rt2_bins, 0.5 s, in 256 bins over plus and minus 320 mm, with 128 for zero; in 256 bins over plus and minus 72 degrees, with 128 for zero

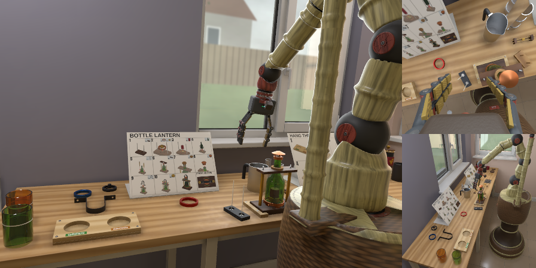R 462 74 287, 17 8 -98, -19 -98 -11, 93. Base. Camera -522 642 486, 93 -33 -16, -32 -94 6

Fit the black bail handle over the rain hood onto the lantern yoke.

0 138 171 126 151 114 85 65 128 128 128
